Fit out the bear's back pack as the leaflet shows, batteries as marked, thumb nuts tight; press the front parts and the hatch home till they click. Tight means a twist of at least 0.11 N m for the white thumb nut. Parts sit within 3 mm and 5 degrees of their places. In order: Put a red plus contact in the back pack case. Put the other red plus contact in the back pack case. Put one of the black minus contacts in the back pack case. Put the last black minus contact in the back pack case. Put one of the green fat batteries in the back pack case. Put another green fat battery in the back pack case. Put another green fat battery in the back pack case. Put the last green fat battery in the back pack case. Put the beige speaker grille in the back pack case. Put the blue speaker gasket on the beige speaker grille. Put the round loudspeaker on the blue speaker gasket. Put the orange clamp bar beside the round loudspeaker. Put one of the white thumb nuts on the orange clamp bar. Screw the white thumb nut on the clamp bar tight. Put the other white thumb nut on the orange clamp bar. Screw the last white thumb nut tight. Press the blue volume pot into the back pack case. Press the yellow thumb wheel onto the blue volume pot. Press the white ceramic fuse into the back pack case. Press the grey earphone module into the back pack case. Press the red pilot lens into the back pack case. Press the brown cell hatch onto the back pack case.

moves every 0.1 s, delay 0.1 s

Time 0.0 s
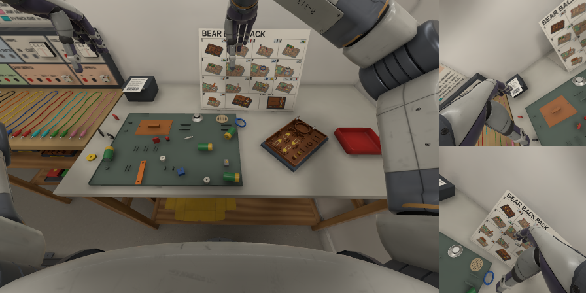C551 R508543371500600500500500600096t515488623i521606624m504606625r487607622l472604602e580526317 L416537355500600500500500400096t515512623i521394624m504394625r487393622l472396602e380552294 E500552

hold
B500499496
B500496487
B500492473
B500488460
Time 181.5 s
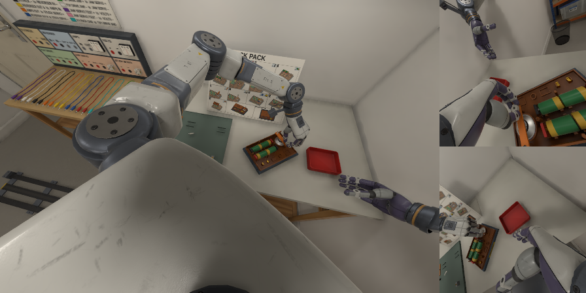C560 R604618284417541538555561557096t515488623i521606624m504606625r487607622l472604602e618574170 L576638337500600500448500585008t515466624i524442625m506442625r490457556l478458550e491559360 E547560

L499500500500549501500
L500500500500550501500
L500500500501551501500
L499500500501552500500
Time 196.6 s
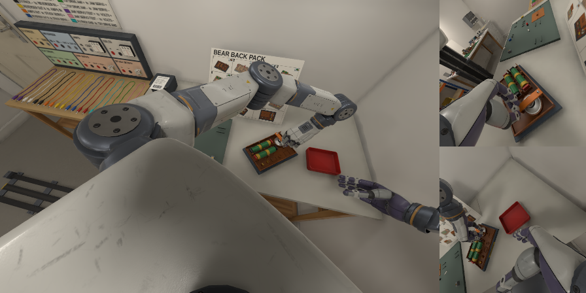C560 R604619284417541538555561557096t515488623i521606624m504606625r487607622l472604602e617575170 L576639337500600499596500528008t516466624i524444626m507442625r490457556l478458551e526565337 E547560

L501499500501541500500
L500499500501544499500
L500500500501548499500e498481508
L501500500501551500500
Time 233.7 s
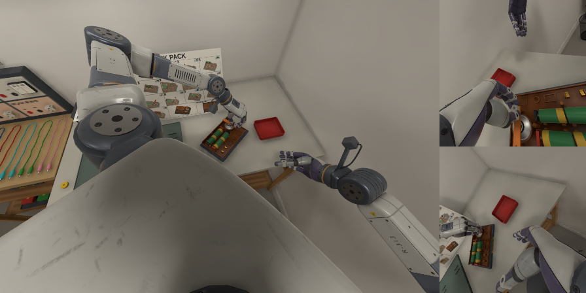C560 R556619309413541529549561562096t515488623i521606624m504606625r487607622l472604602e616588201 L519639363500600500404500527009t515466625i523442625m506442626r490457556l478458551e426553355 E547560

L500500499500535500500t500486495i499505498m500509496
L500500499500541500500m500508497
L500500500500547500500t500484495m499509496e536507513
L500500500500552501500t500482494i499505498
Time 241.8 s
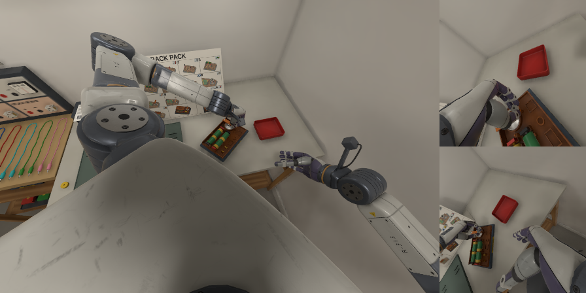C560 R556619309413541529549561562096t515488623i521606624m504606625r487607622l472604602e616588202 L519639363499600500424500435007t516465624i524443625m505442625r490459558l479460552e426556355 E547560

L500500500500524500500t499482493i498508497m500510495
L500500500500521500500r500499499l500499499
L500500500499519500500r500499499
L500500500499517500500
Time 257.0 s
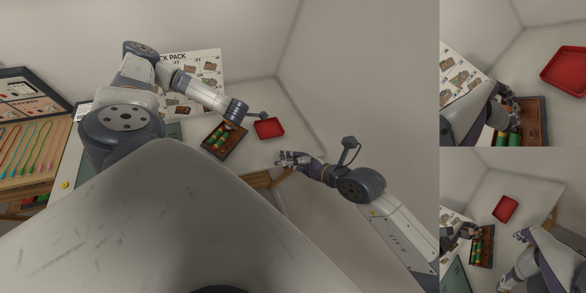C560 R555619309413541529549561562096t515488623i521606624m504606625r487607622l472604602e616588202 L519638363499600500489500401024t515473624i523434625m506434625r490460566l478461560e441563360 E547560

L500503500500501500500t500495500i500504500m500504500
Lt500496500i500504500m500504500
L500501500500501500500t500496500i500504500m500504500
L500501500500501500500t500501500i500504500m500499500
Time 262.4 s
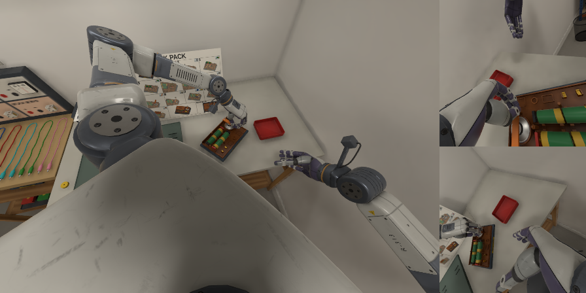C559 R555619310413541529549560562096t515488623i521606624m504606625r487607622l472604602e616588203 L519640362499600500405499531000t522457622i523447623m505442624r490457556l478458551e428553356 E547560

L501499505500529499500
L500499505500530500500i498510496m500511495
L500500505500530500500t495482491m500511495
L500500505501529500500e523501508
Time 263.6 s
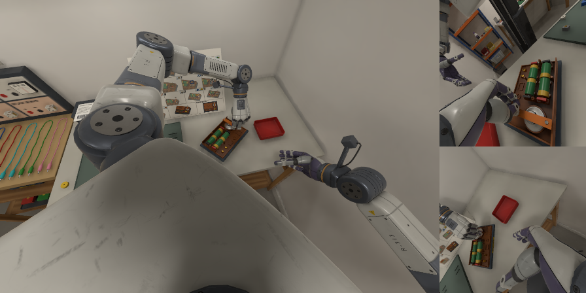C559 R555619310413541529549560562096t515488623i521606624m504606625r487607622l472604602e616588203 L519640362500600500499500600000t526448619i525441625m505448623r490457556l478458551e453559364 E547560

L502498505500530500500t493488494
L502498506501530500500i496516494
L503498506501529500500
L503498505501529500500e521495501
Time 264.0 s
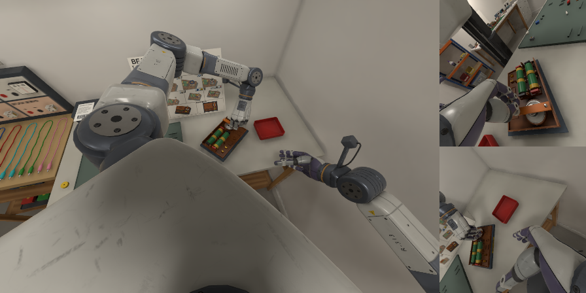C560 R555619310413541529549560562096t515488623i521606624m504606625r487607622l472604602e616588203 L519640362500600499539501592000t525446618i525440626m505450622r490457556l478458551e462559365 E547560

L503498505501530500500i496518494m500506497
L503498505501530500500
L503498505500530500500t494491495
L503498505500530500500i495520493m500506497
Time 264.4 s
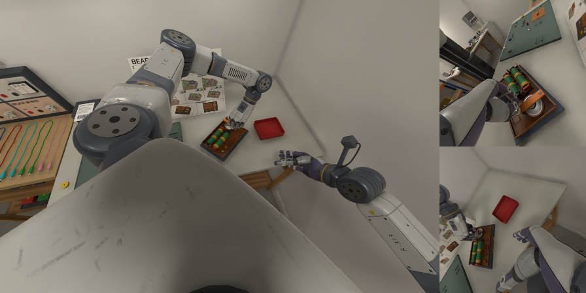C559 R555619310413541529549560562096t515488623i521606624m504606625r487607622l472604602e616588203 L519640363500600500573500568000t524444618i525438627m505452622r490457556l478458551e469558365 E547560

L503498505501528500500
L503498505501518500500
Li497521493
Lt496492496
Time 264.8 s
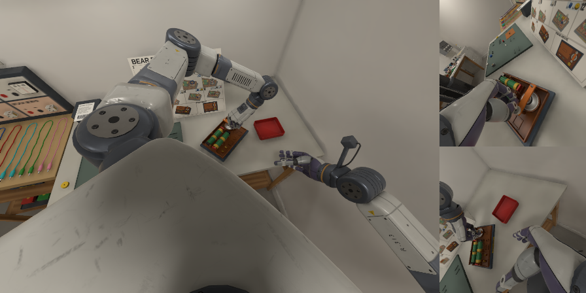C559 R555619310413541529549560562096t515488623i521606624m504606625r487607622l472604602e616588203 L519640363500600499592500538000t523443617i523437627m506453622r490457556l478458551e472558365 E547560

hold
L504498505501500500500
L504497505i497522492e502496500
L504494505t496492495i497523492m500505496e503492501
L503491505e500493501
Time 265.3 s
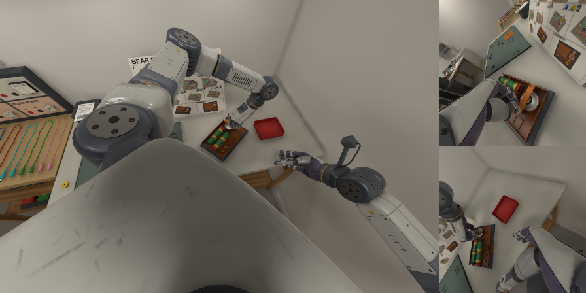C559 R556619310413541529549560562096t515488623i521606624m504606625r487607622l472604602e616589203 L519640363500600499593501537000t522442618i523437627m506453622r490457556l478458551e472558365 E547560

L503487505
L503486505
L501489505t498487493
L499494502m499503499
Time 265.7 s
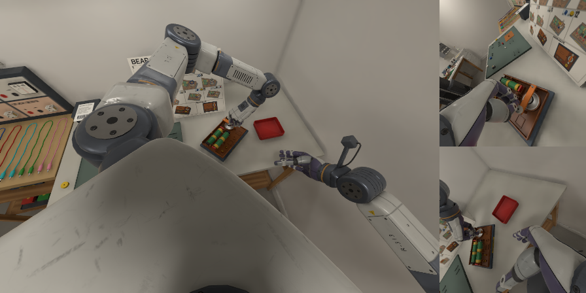C559 R555619310413541529549560562096t515488623i521606624m504606625r487607622l472604602e616588203 L519636364500600500593500537000t520446619i524441627m506455620r490457556l478458551e472555365 E547560

L499497500
hold
hold
hold
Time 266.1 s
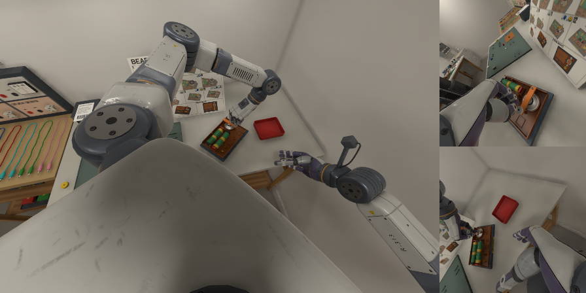C560 R555619309413541529549561562096t515488623i521606624m504606625r487607622l472604602e616588202 L519634364500600500593500537000t519446620i524441626m505457620r490457556l478458551e471554365 E547560

Lt498492496i497516494m500499500r500499498l500499499
L499501500t497500500i498511497m501495503l500499498
L499500500t496508502i499506498m501492504r500499498
Lt496509502i499505499m501493504r500501501l500501501
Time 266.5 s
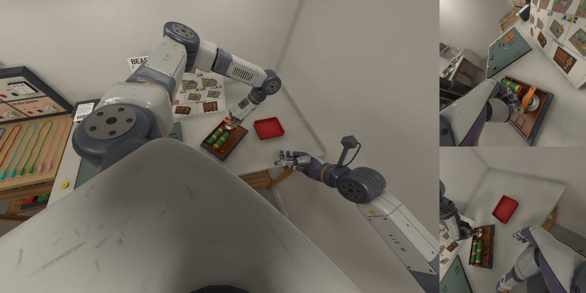C560 R555619309413541529549561562096t515488623i521606624m504606625r487607622l472604602e616588202 L519634364500600500593500537000t519448620i524441627m506456621r490456554l478457550e471554365 E547560

R500500501 Lr500501503l501501503
Lr500502504l501502504
Li500503499r500501504
Lt497505501i500501499m500495501r500501502
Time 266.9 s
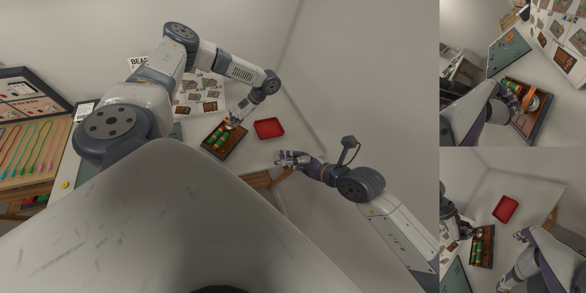C560 R555619310413541529549561562096t515488623i521606624m504606625r487607622l472604602e616588203 L519634364500600500593500537000t518453621i524444626m506452623r490458557l478459552e471554365 E547560

Lt497512502i500496500m500489502r500500503l501501503
Lt497519502i501489500m501484502r500500504l500501504
Lt498517501i500488500m500486501r500500504l500501503
Lt500510501r500500503l500500502
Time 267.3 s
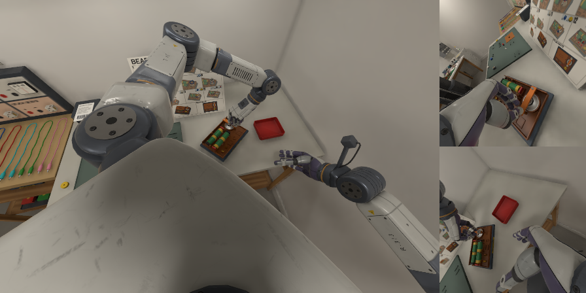C560 R555619310413541529549561562096t515488623i521606624m504606625r487607622l472604602e616588203 L519634364500600500593500537009t515465623i524440626m506441625r490458561l479461556e471554365 E547560

Lt500504501i499497500l500500502
Lr500500502
Lr500501501
Lt500499500i500501499r500501501l501500501
Lr500501501
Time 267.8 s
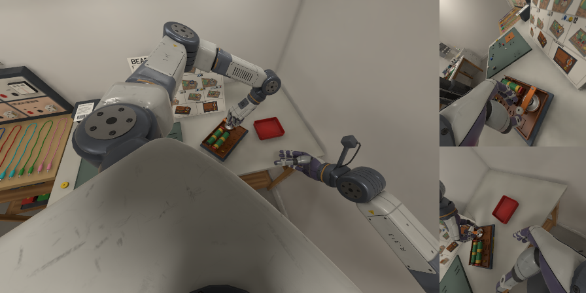C560 R555619310413541529549561562096t515488623i521606624m504606625r487607622l472604602e616588203 L519634364500600500593500537026t515474624i524433625m506433625r490460566l479461559e471554365 E547560

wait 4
L500503500
L500506500
L500508500
L500509501
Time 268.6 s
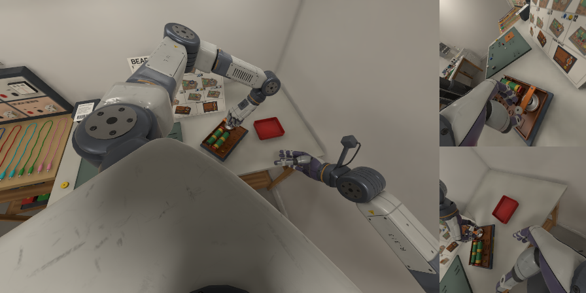C560 R555619310413541529549561562096t515488623i521606624m504606625r487607622l472604602e616588203 L519636364500600500593500537026t515474624i524433625m506433625r490460566l479461560e471555365 E547560

L500509501
L500508500
hold
hold
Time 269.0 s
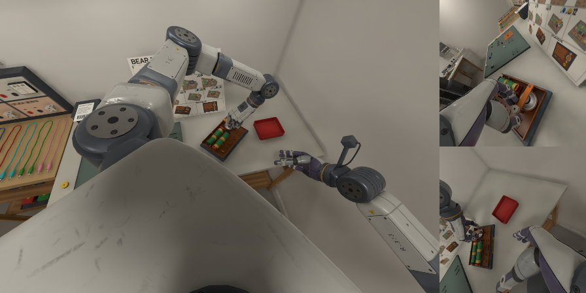C560 R555619310413541529549561562096t515488623i521606624m504606625r487607622l472604602e616588202 L519639364500600500593500537026t515474624i524433625m506433625r490460566l479461560e472557364 E547560

hold
L500499500500499500500i500499500
L500497500500497500500t501494499i500502500m500503499r500500499l500500499
L500498500500493500500t500499500i500501500m500501500r499500500l499500500
L500499500500486500500t501493498i499503499m500504499r500500499l500500499
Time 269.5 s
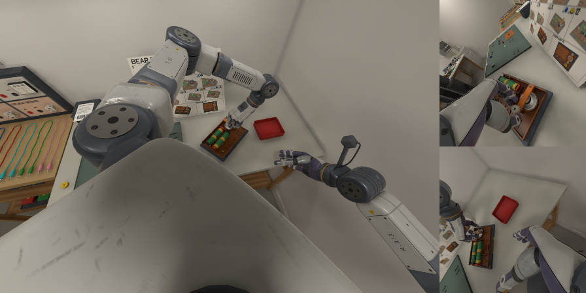C560 R555619310413541529549561562096t515488623i521606624m504606625r487607622l472604602e616588203 L519639364500600500592500540022t515471624i524433625m506434625r490460566l479461559e472557364 E547560

L499500500500470500500t500502501i500499501m500499501r500500501l500500501
L499500500500454500500t500495499i500502500m500502499r500500499l501500499e481504500
L499500500500445500500t500504502i501499501m500498501r500500501l500500501
L499500500500443499500t500503501e468501500
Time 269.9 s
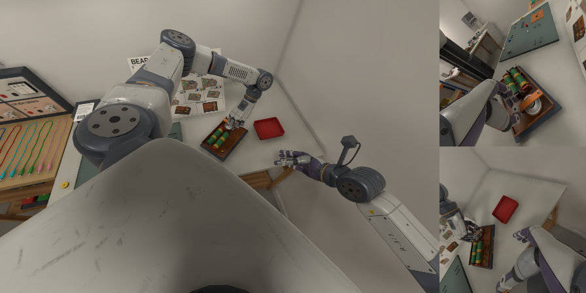C560 R555619310413541529549561562096t515488623i521606624m504606625r487607622l472604602e616589203 L519639364500600500563500578019t515469623i524435625m506436624r490460565l479461559e468558364 E547560

L499500499500443499500t500504501i500499500
L500500499500442499500
L500500499500442499500e453496493
L500499500500443499500
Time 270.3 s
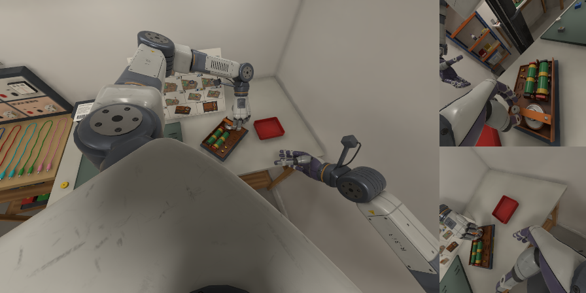C560 R555619310413541529549561562096t515488623i521606624m504606625r487607622l472604602e616588203 L519639363499600501487499599024t515473625i524434625m506434625r490460566l478461560e453559364 E547560

L500499500500447499500
L500500499500451499500
L500500499500457499500
L500499499500462499500e474491490
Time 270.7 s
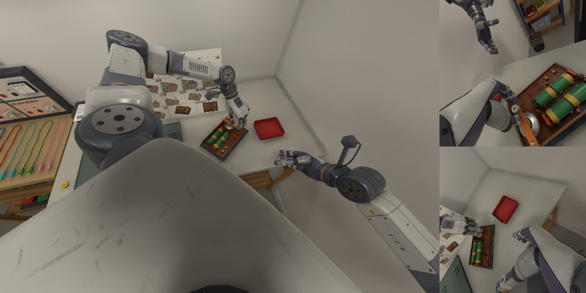C560 R555619310413541529549561562096t515488623i521606624m504606625r487607622l472604602e616588203 L519639363499600500424499565024t515473625i524434625m506434625r490460566l478461560e436556359 E547560

L501499499500468499500
L501500499500472499500
L500500500500476499500
L499500500500480500500
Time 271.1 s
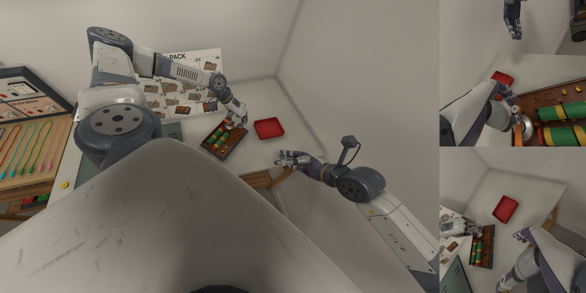C560 R555619310413541529549561562096t515488623i521606624m504606625r487607622l472604602e616588203 L519639363500600500403500525024t515473625i524434625m506434625r490460566l478461560e427553356 E547560

L500500500500482500500
L500500499500483500500
L500500499500483500500
L501500500500484500500
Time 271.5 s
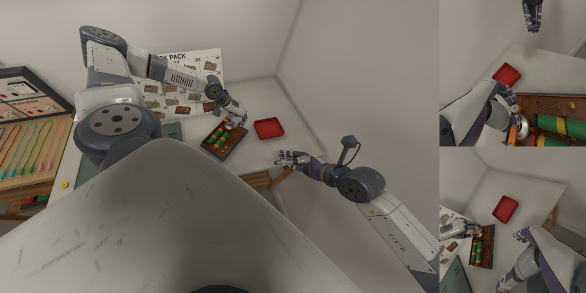C560 R555619310413541529549561562096t515488623i521606624m504606625r487607622l472604602e616588202 L519639363500600500400500500024t515473625i524434625m506434625r490460566l478461560e424552354 E547560

L500500500500484500500
L500500500500484500500
L500500500500490500500
hold
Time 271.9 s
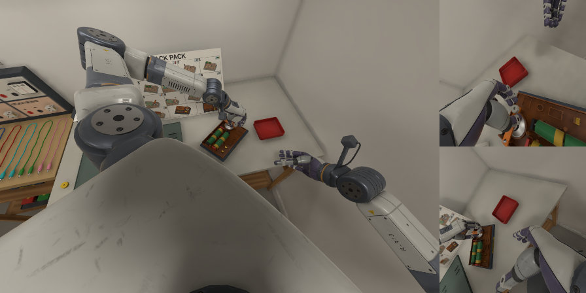C560 R555619310413541529549561562096t515488623i521606624m504606625r487607622l472604602e616588203 L519639363500600499402500478024t515473625i524434625m506434625r490460566l478461560e422553353 E547560

L500500500500499500500
L500500500
hold
hold
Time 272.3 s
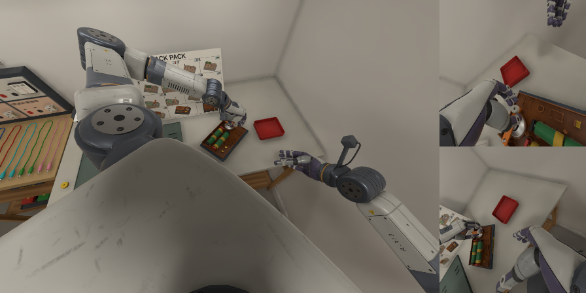C560 R555619310413541529549561562096t515488623i521606624m504606625r487607622l472604602e616588203 L519639363500600499403500477024t515473625i524434625m506434625r490460566l478461560e422553353 E547560

L500501500t500494500i500504500m500505500
L500503500501501500500
Lt500494500i500505500m500506500
L500501500500501500500t500495500i500505500m500506500
L500500500500501500500t500497500i500505500m500501500
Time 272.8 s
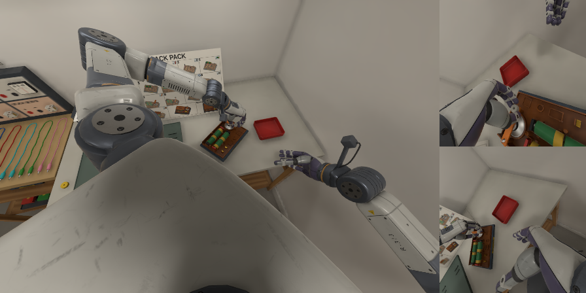C560 R555619310413541529549561562096t515488623i521606624m504606625r487607622l472604602e616588202 L519639363500600500403500477014t515467625i524439625m506439626r490460566l478461560e422553353 E547560

L500500500500503500500t500500499i500505500m500500499
L500500500500509500500i500505500
L500500500500515500500t500491498i499502499m500506498r500500499l501500499e504495503
L500501500500517500500t501480494i498506497m500510496r500500497l501500497
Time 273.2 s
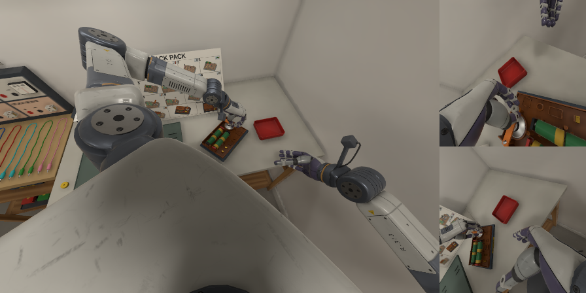C560 R555619310413541529549561562096t515488623i521606624m504606625r487607622l472604602e616588203 L519639363500600500401500486012t515468624i524443626m506439625r490460566l478461560e423553354 E547560

L500500501500517500500t502477492i498508496m499512495
L500500500500518500500r500500497l501500497
L500500500500520500500t501478491i498509496r500500497l501500497
L500500500500523500500t500477491i498510496m500511495r500500497
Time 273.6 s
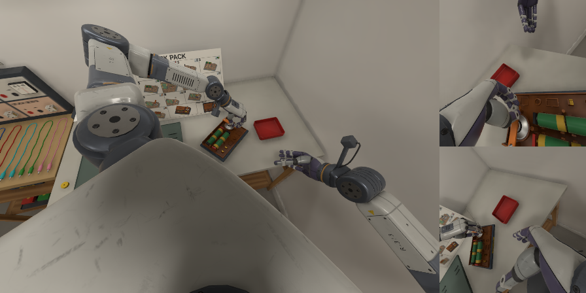C560 R555620310413541529549561562096t515488623i521606624m504606625r487607622l472604602e616589203 L519640363500600500401500511007t517464624i524443625m505441625r490460563l479461556e425552355 E547560

L501500500500526500500r500500497l500500498
L501499500500528500500r500500497l500500498
L500499499500530500500t497477490i498511496m500511495l500500498
L500500499500531500500t496474489i497513495m500512495r500499498l500499498
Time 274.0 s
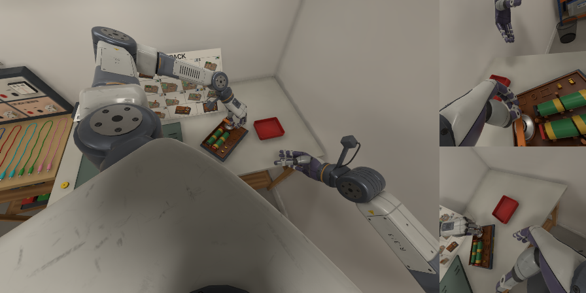C560 R555620310413541529549561562096t515488623i521606624m504606625r487607622l472604602e616589202 L519640363500600500411500546006t520463624i524443625m505442625r491460559l479461553e429554357 E547560

L500500500500531500500i498511496m500513494e523504509
L501500501500531500500t494474488i498509496r499499499
L501500501500531501500t492475489i498510496r499499499l500499499
L501500501500531501500
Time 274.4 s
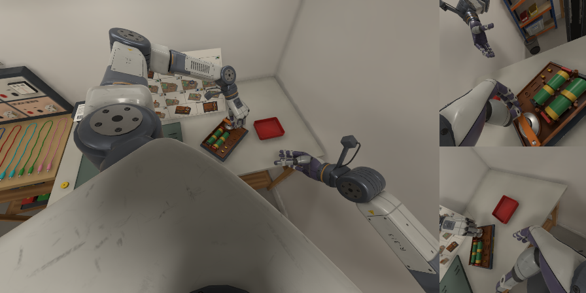C560 R555619310413541529549561562096t515488623i521606624m504606625r487607622l472604602e616588202 L519640363500600500439500580001t522460623i523447624m505442625r490459557l479460552e437555360 E547560

L501499501500530500500t490478489i498506497m500514493r500499499l500499499
L502499502501530500500t496478489i498507497m500513493r500499499e526502506
L503500503501531500500i498508497m499513494r500498499
L503499504501531500500
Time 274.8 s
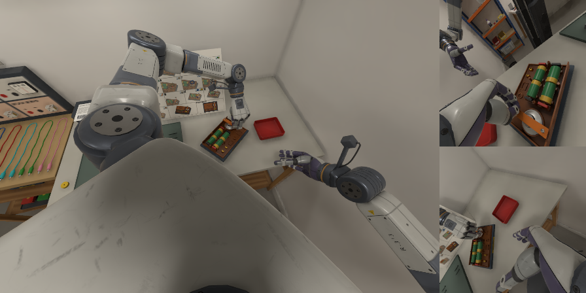C560 R555619310413541529550560562096t515488623i521606624m504606625r487607622l472604602e616588203 L519640363500600500479500598000t523453621i523446624m506444624r490458556l478458551e447558363 E547560

L503499504501529500500t495484492e526499504
L503499503501522500500t495484492
L503499503501515500500i498513494
L503499503501511500500i498514494m501510495
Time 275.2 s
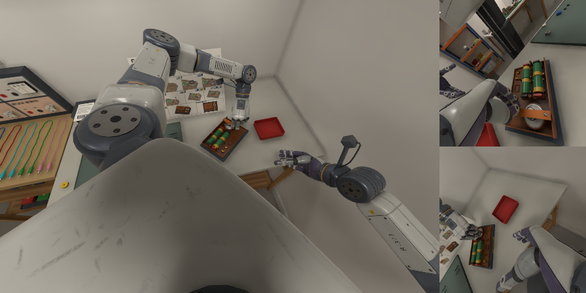C560 R555619310413541529549560562096t515488623i521606624m504606625r487607622l472604602e616588203 L518639363500600499514501599000t525451620i523443626m505446624r490457556l478458551e457558364 E547560

L503499503501510500500
L503499503501510500500
L503499504502511500500
L503499504502517500500
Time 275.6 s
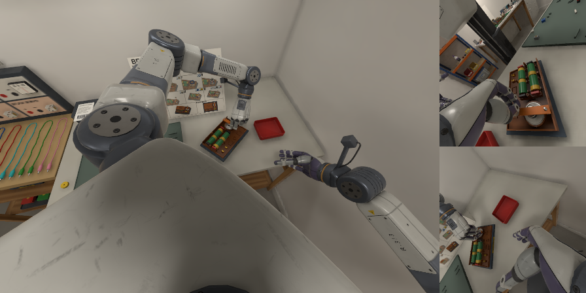C560 R555619310413541529549560562096t515488623i521606624m504606625r487607622l472604602e616588203 L518640363500600499529501596000t525450620i524443625m507447624r490457556l478458551e460558365 E547560

L503499504501525499500m499510495
L504499504501530499500e520495501
L504499504501529500500
L504499504502522500500i496516494
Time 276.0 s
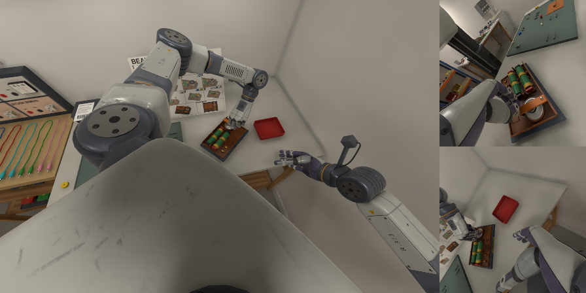C560 R556619310413541529550560562096t515488623i521606624m504606625r487607622l472604602e616588203 L518640363500600499561501580000t526449619i525442626m506448623r490457556l478458551e466558365 E547560

L501500500500498500500
hold
L501501502
L502500503
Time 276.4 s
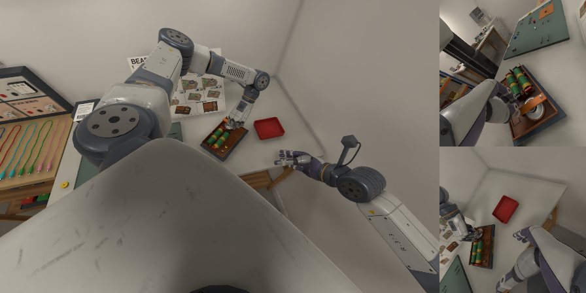C560 R555619310413541529549560562096t515488623i521606624m504606625r487607622l472604602e616588203 L518640362499600498563502577000t523448619i523441626m506451622r490457556l478458551e467558365 E547560

hold
hold
L502498503
L502495503
L502492503
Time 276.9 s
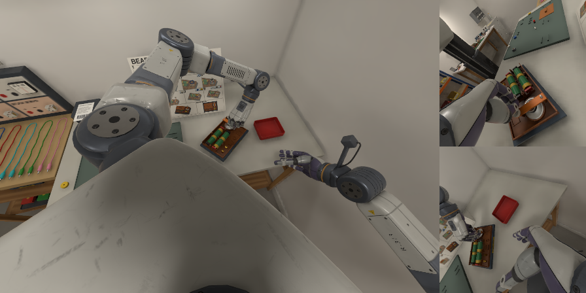C560 R555619310413541529549560562096t515488623i521606624m504606625r487607622l472604602e616588203 L518639362499600498563502577000t523448619i523441626m506451623r490457556l478458551e467558365 E547560

L502490503t497488494
L500491503i498517494m499507496
L499492503t498486493
L499495501
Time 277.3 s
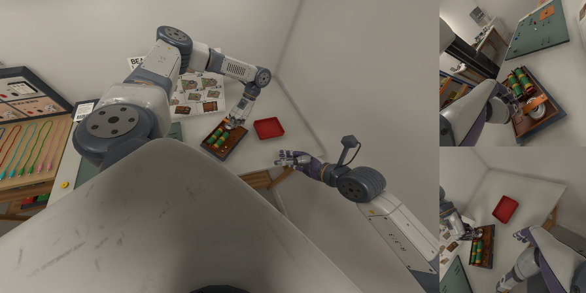C560 R555619310413541529549561562096t515488623i521606624m504606625r487607622l472604602e616588203 L518636363500600498563501577000t520449620i523442626m506455620r490457556l478458551e466556365 E547560

Lt498484492i496517493
R500500500
Lm500501500
R500500500 L500500500t499489494i498515494m500499501r500499499l500499499
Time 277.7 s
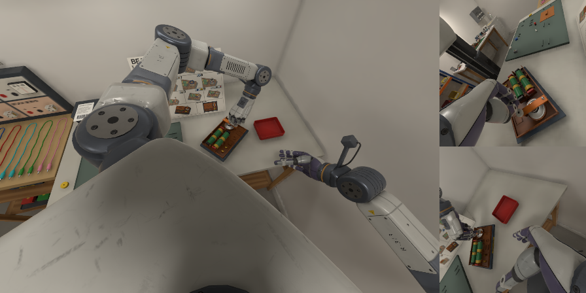C560 R555619310413541529549561562096t515488623i521606624m504606625r487607622l472604602e616588203 L518635363500600499563501578000t519448620i523442626m505457619r490457556l478458551e465556365 E547560

L499500499499500500500t498497498i499510497m500496503r500499498l500499498
R500500500 L498499498t497506501i500506498m500492504
Lt497508502i500504499m501492504r499500500l500500501
Lr500501503l501501503
Lt497504501r500502504l501502504
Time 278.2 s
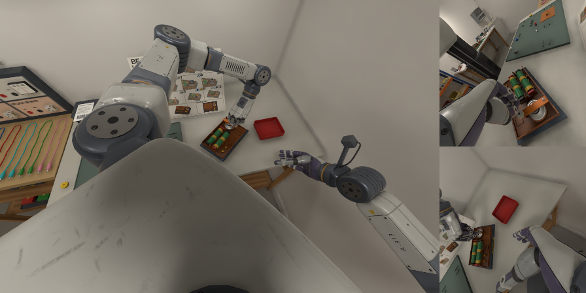C560 R555619310413541529549561562096t515488623i521606624m504606625r487607622l472604602e616588203 L518634362500600498563502578000t518453621i524444626m506452622r490456554l478457549e465556365 E547560

Lm500498501r500502504
Lt497505502i500504501m500501502r500502509l501502508
Lt498519502i500487501m500484502
Li500485501m500484501r500501505
